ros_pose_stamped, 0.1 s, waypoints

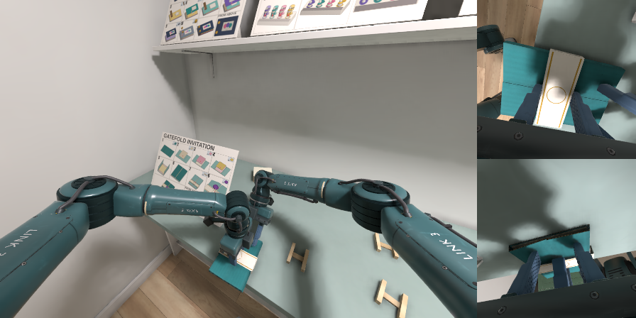R 459 -29 25, -50 30 -81, -52 -85 0, 50. L 405 4 25, 0 -1 -100, 88 -47 0, 43. Base. Camera 119 0 534, 87 0 -50, 0 -100 0
right_pose: {position: {x: 0.4591, y: -0.0291, z: 0.0254}, orientation: {x: -0.917, y: 0.257, z: 0.295, w: 0.081}}
right_gripper: {position: 0.0501}
left_pose: {position: {x: 0.4055, y: 0.0041, z: 0.0248}, orientation: {x: 0.856, y: 0.517, z: 0.000, w: 0.003}}
left_gripper: {position: 0.0429}
base: {forward: 0.0000, left: 0.0000, turn_left: 0.000}

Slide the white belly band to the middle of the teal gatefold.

right_pose: {position: {x: 0.4578, y: -0.0307, z: 0.0192}, orientation: {x: -0.917, y: 0.256, z: 0.292, w: 0.084}}
right_gripper: {position: 0.0513}
left_pose: {position: {x: 0.4085, y: 0.0028, z: 0.0258}, orientation: {x: 0.855, y: 0.519, z: 0.004, w: 0.008}}
left_gripper: {position: 0.0356}
base: {forward: -0.0001, left: -0.0001, turn_left: 0.000}
